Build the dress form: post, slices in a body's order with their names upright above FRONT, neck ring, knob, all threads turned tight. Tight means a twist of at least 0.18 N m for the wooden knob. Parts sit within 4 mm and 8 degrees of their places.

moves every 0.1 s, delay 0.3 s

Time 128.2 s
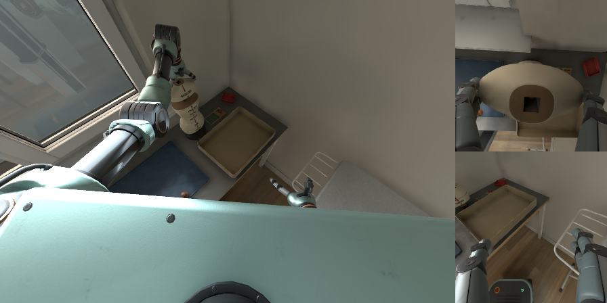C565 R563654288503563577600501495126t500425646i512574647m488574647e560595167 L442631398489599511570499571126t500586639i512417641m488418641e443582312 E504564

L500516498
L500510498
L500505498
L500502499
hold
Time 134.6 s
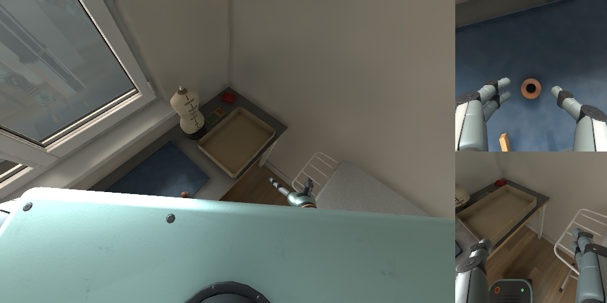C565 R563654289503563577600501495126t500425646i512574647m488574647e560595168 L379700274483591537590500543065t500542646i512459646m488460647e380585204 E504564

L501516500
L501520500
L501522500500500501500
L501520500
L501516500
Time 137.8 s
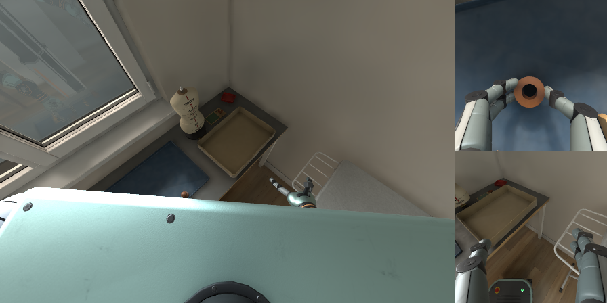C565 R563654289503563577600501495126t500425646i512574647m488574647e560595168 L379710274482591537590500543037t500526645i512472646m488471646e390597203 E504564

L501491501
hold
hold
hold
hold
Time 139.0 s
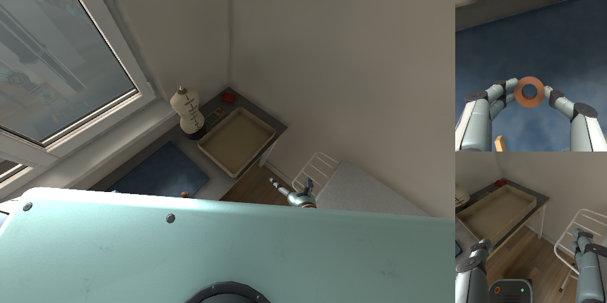C565 R563654289503563577600501495126t500425646i512574647m488574647e560595168 L382698278483591537591500541037t500526645i512472646m488471646e380586204 E504564

L523465541500503500500
L523465541500503500500
L523463543500504500500
L522463544500504500500
L521463544500503500500
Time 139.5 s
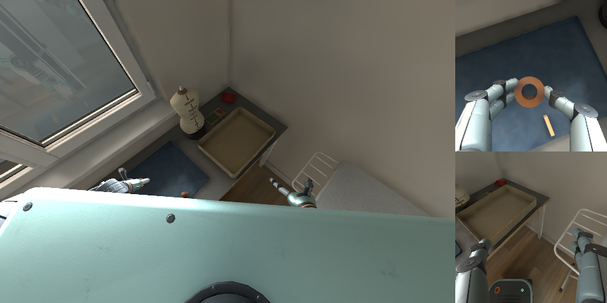C565 R563654289503563577600501495126t500425646i512574647m488574647e560595167 L394680298485591538593500536037t500526645i512472646m488471646e375586214 E504564

L521464543500503500500
L520465543500504501500
L520466544500504501500
L520465546500503500500
L520466546500503500500
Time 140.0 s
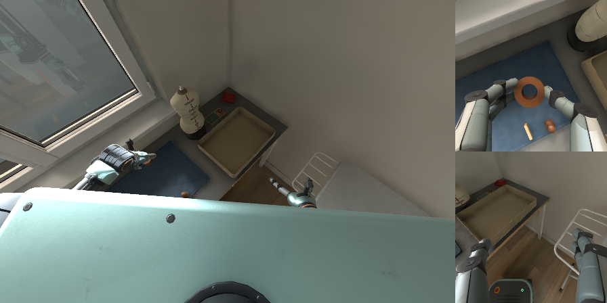C565 R563654289503563577600501495126t500425646i512574647m488574647e560595167 L406661321487591539595500530037t500526645i512472646m488471646e380599227 E504564

L520466546501504500500t500471488m500526491
L521466546501504501500
L520468545500503501500
L522468547500503500500
L522470547501504500500
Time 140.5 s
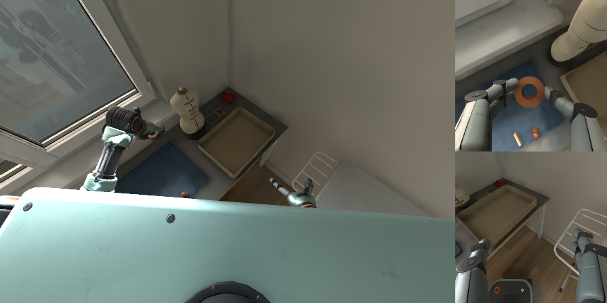C565 R563654289503563577600501495126t500425646i512574647m488574647e560595167 L416643345490591539597501524037t500526645i512472646m488471646e401616250 E504564

L523472547501504501500
L524474547501504501500
L525475546500504500500
L526477546500504500500
L525481542501504500500
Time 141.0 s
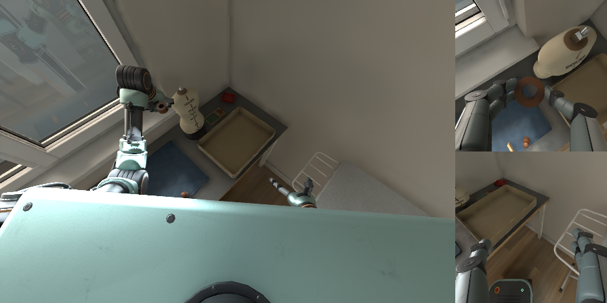C565 R563654289503563577600501495126t500425646i512574647m488574647e560595167 L428628370492591540599501517037t500526645i512472646m488471646e424615279 E504564

L522485536501503500500
L515491523501502500500
L509494513
L503497506
L501497502
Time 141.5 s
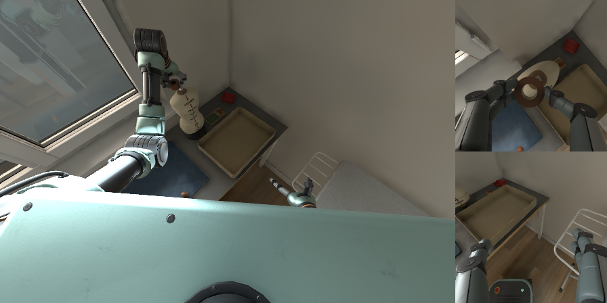C565 R563654289503563577600501495126t500425646i512574647m488574647e560595167 L441618393494592540599502510037t500526645i512472646m488471646e439601299 E504564

hold
hold
hold
hold
hold
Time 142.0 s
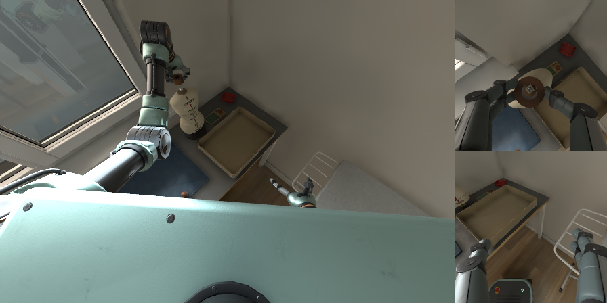C565 R563654289503563577600501495126t500425646i512574647m488574647e560595167 L443616398495591541600502509037t500526645i512472646m488471646e442597302 E504564

L499499497
hold
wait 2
L500501499
L500503499
L500506498
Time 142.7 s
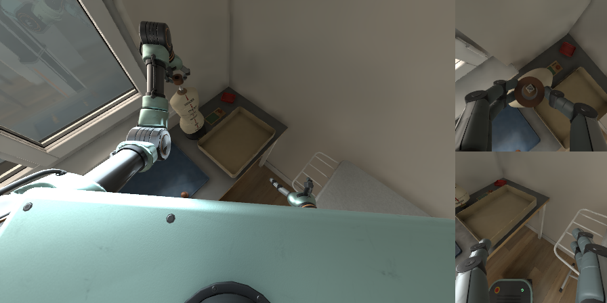C565 R563654289503563577600501495126t500425646i512574647m488574647e560595167 L443616397495591541600501509037t500526645i512472646m488471646e441598302 E504564

L500508499
L500510499
L500510499
L500509499
L500509499
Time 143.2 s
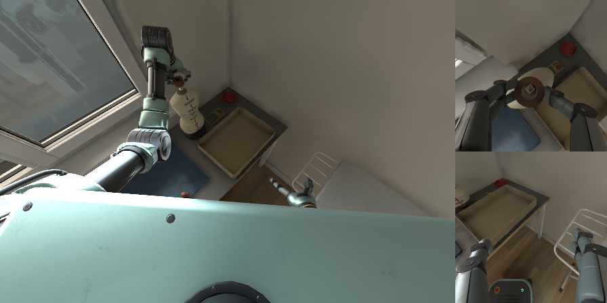C565 R563654289503563577600501495126t500425646i512574647m488574647e560595167 L443619397495591541600502509037t500526645i512472646m488471646e441598301 E504564

L500508498
L500508498
L500507499
L500507499
L500507499t500472489m500527491
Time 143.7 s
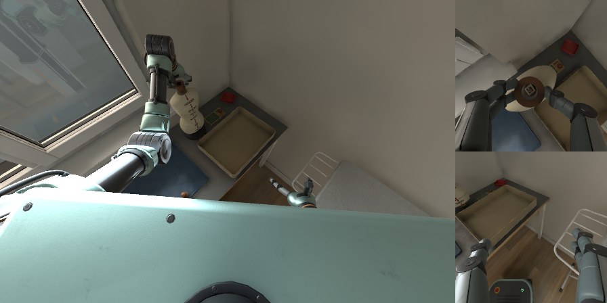C565 R563654289503563577600501495126t500425646i512574647m488574647e560595167 L443625397495591541600501509037t500526645i512472646m488471646e441600300 E504564

L500506499
L499504499
L499502499
hold
hold
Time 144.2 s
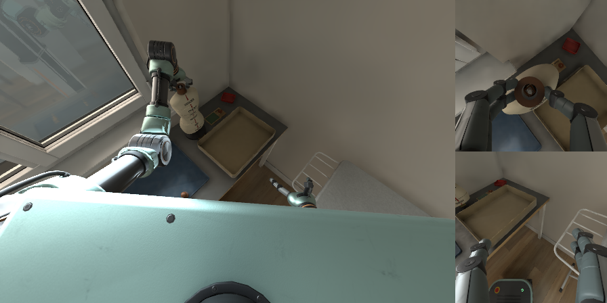C565 R563654289503563577600501495126t500425646i512574647m488574647e560595167 L443629397495591541600501509037t500526645i512472646m488471646e441601299 E504564

L500499498
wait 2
L500499499
L500500499
L500501499
L500502499
L500502499
L500501499
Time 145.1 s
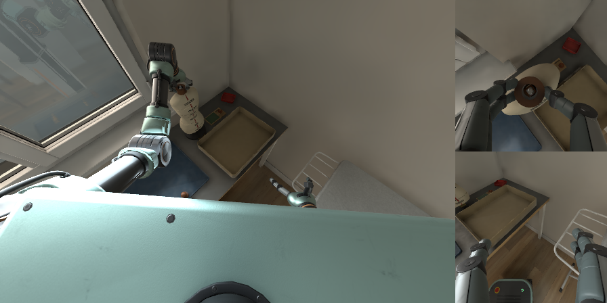C565 R563654289503563577600501495126t500425646i512574647m488574647e560595167 L443630397495591541600501509037t500526645i512472646m488471646e441602298 E504564

hold
hold
R501504499497500500500t500508500i500492500m500492500 Lt500485496i500513497m500514496
R502509499492500500500t500512500i500488500m500488500 Lt500499500i500501500m500501500
R504516499486501500500t500511500i500489500m500489500 Lt500501500i500499500m500499500
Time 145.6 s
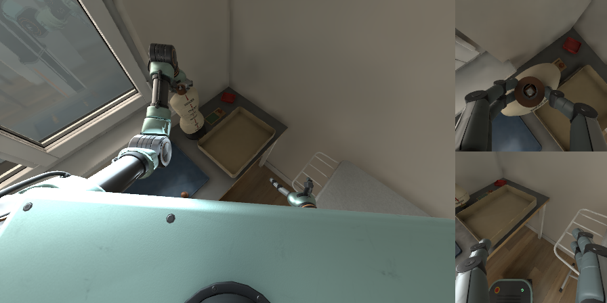C565 R563654289503563577600501495126t500425646i512574647m488574647e560595167 L443631397495591541600502509037t500526645i512472646m488471646e441602298 E504564

R505523499481501500500t500508499i500490499m500490499 Lt500502500i500497500m500497500
R506527498479501500500t500507500i500489500m500489500 Lt500503500i500496500m500496500
R506526498479501501500t500506500i500489500m500489500 Lt500508500i500492500m500492500
R505520498483501501500t500506500i500488500m500488500 L500494499t500511500i500491500m500492500
R503512498489500500500t500507500i500489500m500489500 L500489497
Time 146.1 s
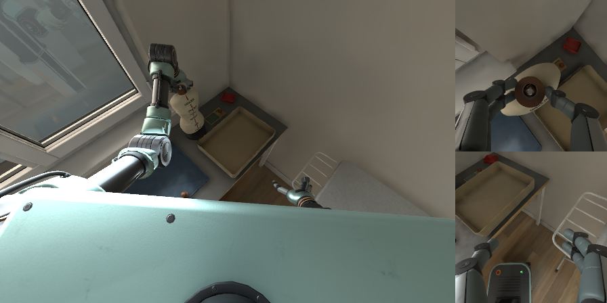C565 R565663288504579561600500494101t500439646i512558647m488558647e562601173 L443631397495591541600502509043t500529645i512470646m488469646e441602298 E504564

R501505498495500500500t500508500i500489500m500489500 L500484493501501500500
R500501498498500500500t500508500i500488500m500488500 L499484486
Rt500509500i500495500m500495500 L499489474503502500500
Rt500509500i500495500m500495500 L500496463505502500500
Rt500509500i500497500m500497500 L500507452506502500500
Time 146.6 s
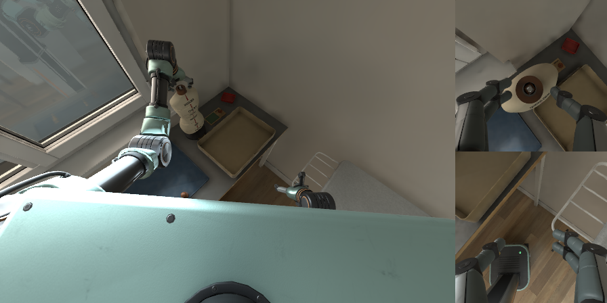C565 R567671287503590543600500493074t500450646i512541647m488541647e565610182 L443627396495591541600501508062t500540645i512461646m488461646e441602298 E504564

Rt500501500i500499500m500499500 L500515445507503500500
Rt500507499i500492499m500492499 L499519441508504500500
Rt500503500i500499500m500499500 L499519440508504500500
Rt500502500i500499500m500499500 L500520439508503500500
Rt500502500i500502500m500502500 L500519440508503500500
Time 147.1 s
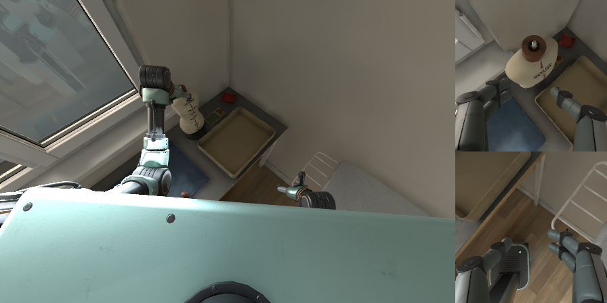C565 R567671287503591542600500493058t500460646i512535647m488535647e565610183 L443629373497586551600501504063t500541645i512461646m488460646e439617278 E504564

L500520440507504499500
L500520441507504499500
L499521439508503499500
L499520438508503499500
L500520440508504499500
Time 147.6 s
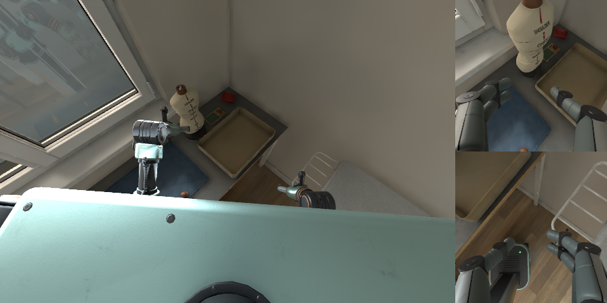C565 R567671287503590542600500493051t500465646i512533647m488533647e565610184 L443639342502578563600500497063t500541645i512461646m488460646e434626238 E504564

L500520442507504499500
L500519447507503499500
L500515455506502500500
L500512467504502500500
L500507481503501499500
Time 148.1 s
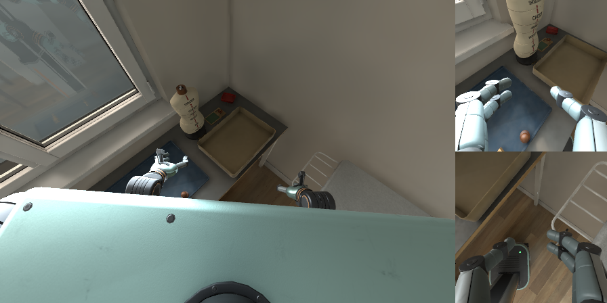C565 R567671288503590543600500493051t500465646i512533647m488533647e565610184 L443650311507568573600499491063t500541645i512461646m488460646e427610194 E504564

L500504491
hold
hold
hold
hold
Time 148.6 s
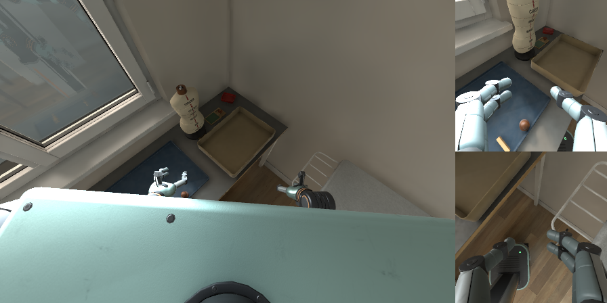C565 R567671288503590543600500493051t500465646i512533647m488533647e565610184 L443654298509563577599499489063t500541645i512461646m488460646e426595178 E504564

hold
L500500502
hold
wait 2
B500500501
B500501507
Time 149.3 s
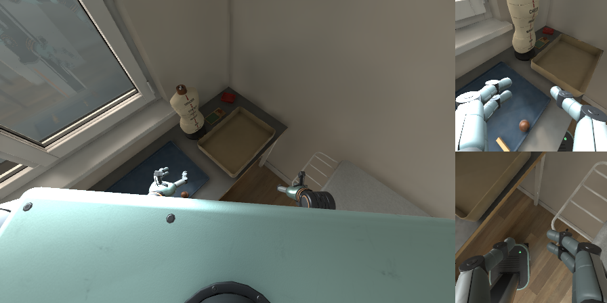C565 R567671288503590543600500493051t500465646i512533647m488533647e565610184 L443654299509563577599499489063t500541645i512461646m488460646e426595179 E504564

B499502515
B498504524
B498506533
L499500500 B498507540
B497508548
B497510555
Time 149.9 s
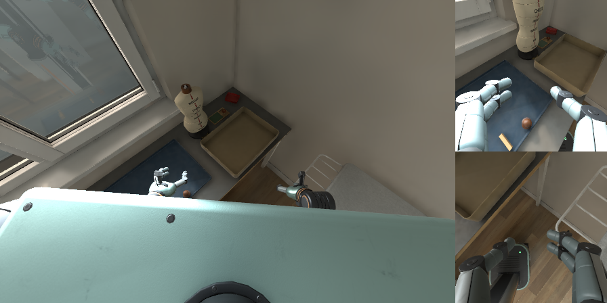C565 R566671287503590543600500493051t500465646i512533647m488533647e565610184 L443654299509563577599499489063t500541645i512461646m488460646e426595178 E504564

B496511562
B496512567
B495512572
B495513576
B495513579
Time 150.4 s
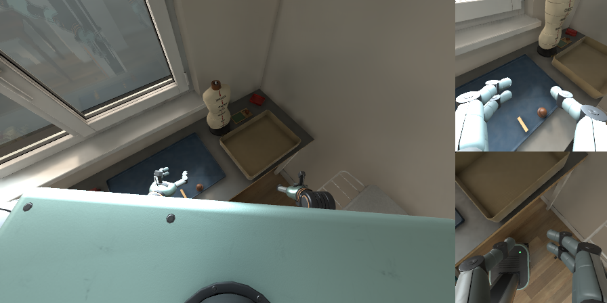C565 R567671287503590542600500493051t500465646i512533647m488533647e565610184 L443654299509563577599499489063t500541645i512461646m488460646e426595179 E504564

B495514583
B495514583
B495515585
B494515585
B494514582
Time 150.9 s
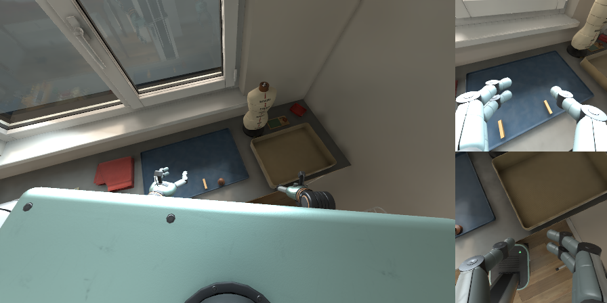C565 R567671287503590542600500493051t500465646i512533647m488533647e565610184 L443654299509563577599499489063t500541645i512461646m488460646e426595179 E504564

B495513580
B495513578
B495513573
B496512570
B497511563
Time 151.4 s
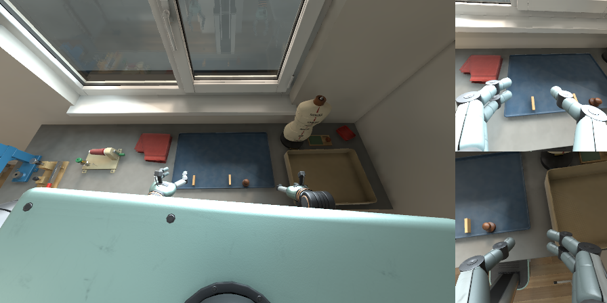C565 R567671287503590542600500493051t500465646i512533647m488533647e565610184 L443654299510563577599499489063t500541645i512461646m488460646e426595179 E504564

B497510557
B497509552
B497507544
B497506536
B498505527
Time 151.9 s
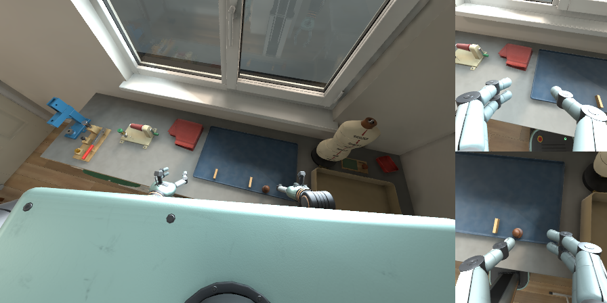C565 R567671287503590542600500493051t500465646i512533647m488533647e565610184 L443654299510563577599499489063t500541645i512461646m488460646e426595179 E504564

B499503519
B500502511
hold
hold
hold
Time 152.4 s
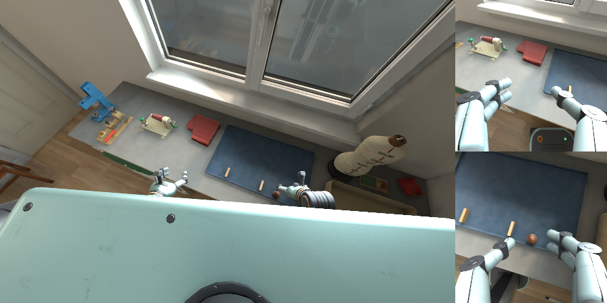C565 R567671288503590543600500493051t500465646i512533647m488533647e565610184 L443654299509563577599499489063t500541645i512461646m488460646e426595179 E504564

hold
hold
E499500
E484497
E456491
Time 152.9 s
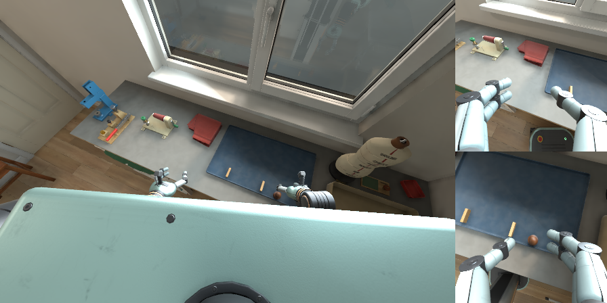C565 R567671287503590543600500493051t500465646i512533647m488533647e565610184 L443654299509563577599499489063t500541645i512461646m488460646e426595179 E504564

E422485
E395479
E383477
E391479
E417484
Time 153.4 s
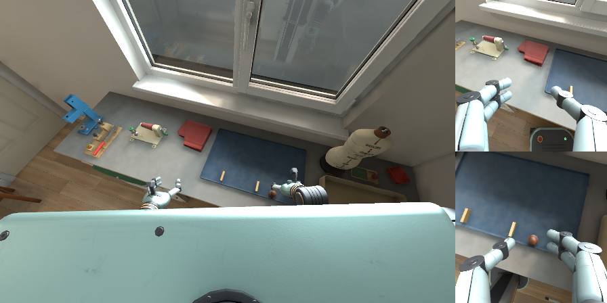C563 R558672296497590543600500507051t500465646i512533647m488533647e571611193 L434655290498563578600499503063t500541645i512461646m488460646e435596168 E496562

hold
hold
hold
hold
hold
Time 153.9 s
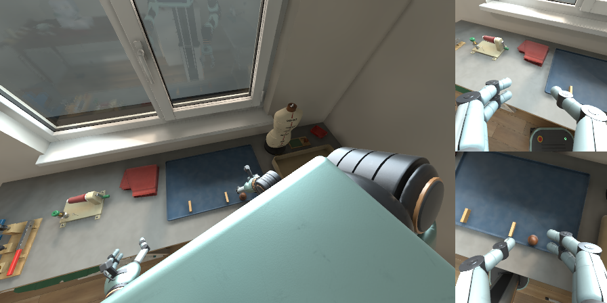C557 R518674316477590536583500555051t500465646i512533647m488533647e580613232 L413657249460563567585499552063t500541645i512461646m488460646e473598144 E466556

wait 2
R500506500497500498500
R500515501494500496500
R500527502489500492500
R500536502485500489500
R500541502482499487500
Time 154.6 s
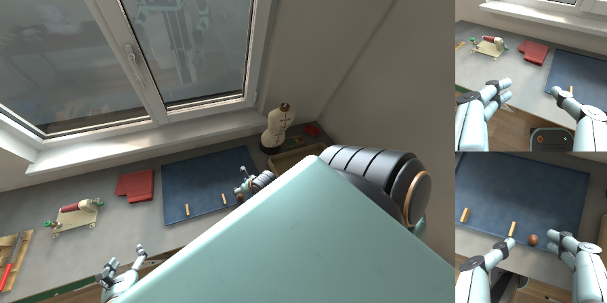C557 R516675316477591534582500557051t500465646i512533647m488533647e579614235 L412657247459563566584499554063t500541645i512461646m488460646e475598143 E465556

R500539502483499488500
R500530502487500491500
R500518501492500494500
R500508500496500497500
R500503499498500499500
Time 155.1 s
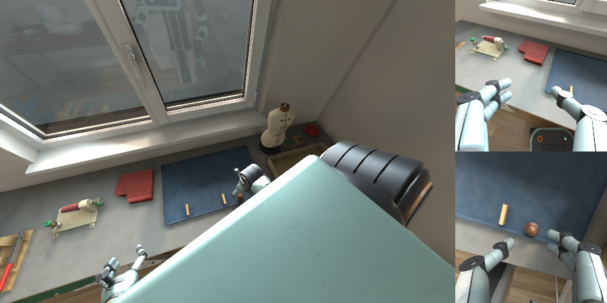C557 R516693316494599508581500558051t500465646i512533647m488533647e566624248 L412657247459563566584499554063t500541645i512461646m488460646e476598143 E465556

R501501499
hold
hold
hold
R500504500
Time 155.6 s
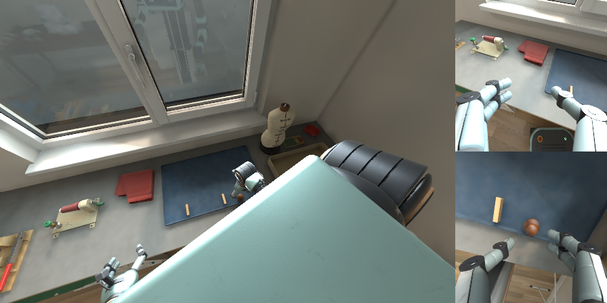C557 R517699316500600500581500558051t500465646i512533647m488533647e562626253 L412657247459563566584499554063t500541645i512461646m488460646e476598143 E465556

R500509500
R499515500
R500520500
R500522500
R500520500
R500516500
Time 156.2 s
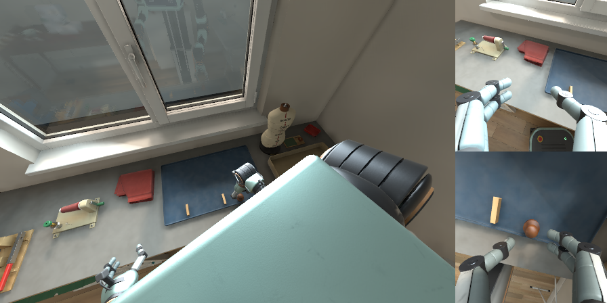C557 R517702316500600500581500558051t500465646i512533647m488533647e561626253 L412657247459563566584499554063t500541645i512461646m488460646e476598143 E465556

R500512500
R500508500
R500505500
R500502500500500499500
hold
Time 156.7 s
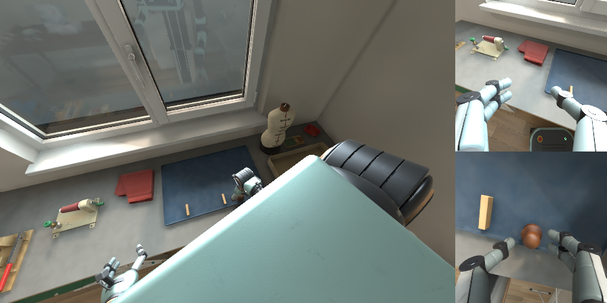C557 R517712316500600500581500558051t500465646i512533647m488533647e559627255 L412657247459563566584499554063t500541645i512461646m488460646e476598143 E465556

hold
hold
Rt500505500i500495500m500495500
hold
Rt500505500i500495500m500495500
Rt500505500i500495500m500495500
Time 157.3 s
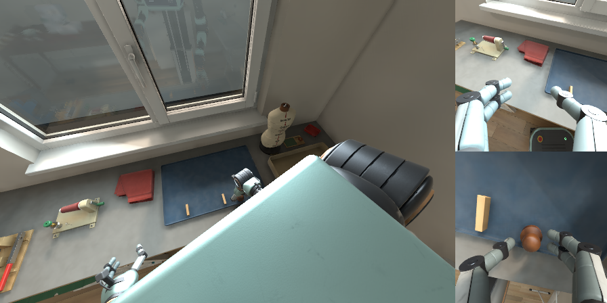C557 R517714316501600500581500558051t500465646i512533647m488533647e558627255 L412657247459563566584499554063t500541645i512461646m488460646e476598143 E465556

Rt500505500i500495500m500495500
Rt500505500i500495500m500495500
Rt500505500i500495500m500495500
Rt500505500i500495500m500495500
Rt500505500i500495500m500495500
